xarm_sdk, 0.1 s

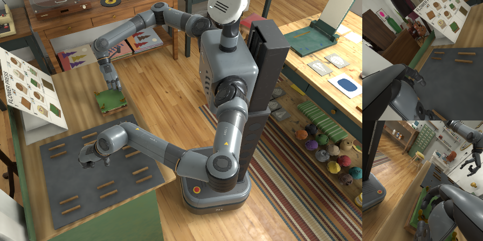R 540 -214 52, -1 7 -100, -26 96 7, 13, tips 18 26 107, 26 67 109, 6 44 74, -13 41 66. L 598 281 152, -1 0 -100, -97 25 1, 37, tips 17 -10 123, 27 -82 125, 6 -44 75, -13 -41 67. Base. Camera 364 831 1046, -10 -62 -78, -99 15 0
right.set_servo_cartesian([540.1, -213.6, 52.2, 175.9, 0.3, -164.8])
right.set_gripper_position(119)
right.move_thumb(17.5, 25.6, 107.2)
right.move_index(25.8, 67.3, 109.1)
right.move_middle(5.6, 43.8, 74.2)
right.move_ring(-13.2, 40.6, 65.8)
left.set_servo_cartesian([598.1, 281.1, 151.6, 179.5, -0.4, -104.6])
left.set_gripper_position(327)
left.move_thumb(16.5, -9.5, 123.5)
left.move_index(26.8, -82.4, 125.2)
left.move_middle(5.6, -43.6, 74.7)
left.move_ring(-13.1, -40.7, 66.7)
base.move(0.0, 0.0, 0.0)

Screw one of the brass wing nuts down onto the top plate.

right.set_servo_cartesian([539.9, -213.5, 68.3, 175.9, 0.3, -164.8])
right.set_gripper_position(122)
right.move_thumb(17.6, 25.5, 107.2)
right.move_index(25.9, 67.2, 108.5)
right.move_middle(5.6, 43.8, 74.4)
right.move_ring(-13.2, 40.5, 66.8)
left.set_servo_cartesian([597.8, 281.4, 151.6, 179.5, -0.4, -104.6])
left.set_gripper_position(326)
left.move_thumb(16.8, -10.1, 124.0)
left.move_index(26.4, -82.6, 125.2)
left.move_middle(5.6, -43.6, 74.8)
left.move_ring(-13.2, -40.6, 66.8)
